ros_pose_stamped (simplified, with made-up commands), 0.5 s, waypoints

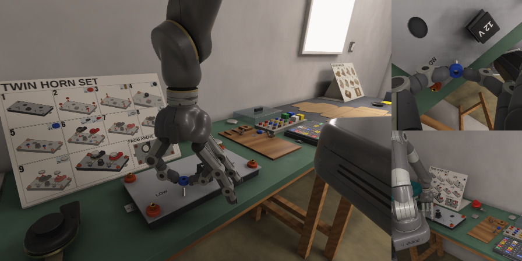R 263 366 65, 0 0 -100, -32 -95 0, 19, tips 0 -24 158, 30 114 166, 0 19 160, -30 105 171. Camera -110 383 327, 93 -10 -36, -11 -99 0
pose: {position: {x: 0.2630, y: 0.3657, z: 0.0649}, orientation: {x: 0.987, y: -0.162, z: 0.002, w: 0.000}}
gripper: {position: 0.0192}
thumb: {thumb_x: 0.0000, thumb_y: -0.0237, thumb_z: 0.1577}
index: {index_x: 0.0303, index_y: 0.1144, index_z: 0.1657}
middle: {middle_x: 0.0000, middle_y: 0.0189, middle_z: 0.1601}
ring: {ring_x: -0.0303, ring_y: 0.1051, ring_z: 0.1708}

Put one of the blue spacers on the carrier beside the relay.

pose: {position: {x: 0.2614, y: 0.3665, z: 0.0476}, orientation: {x: 0.987, y: -0.161, z: 0.001, w: -0.001}}
gripper: {position: 0.0047}
thumb: {thumb_x: 0.0000, thumb_y: -0.0210, thumb_z: 0.1566}
index: {index_x: 0.0303, index_y: 0.1141, index_z: 0.1660}
middle: {middle_x: 0.0000, middle_y: 0.0158, middle_z: 0.1585}
ring: {ring_x: -0.0303, ring_y: 0.1048, ring_z: 0.1710}
